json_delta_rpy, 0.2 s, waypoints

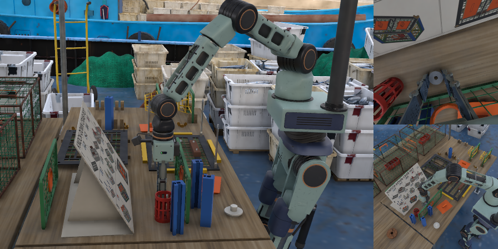R 487 312 25, 0 0 -100, 11 -99 0, 37. Base. Camera 448 1651 681, -2 -95 -31, -100 1 4

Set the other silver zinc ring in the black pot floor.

{"arm": {"position": {"x": -0.7, "y": -2.1, "z": 20.0}, "rotation": {"roll": -0.1, "pitch": 0.1, "yaw": 0.0}, "grip": 0.20}}
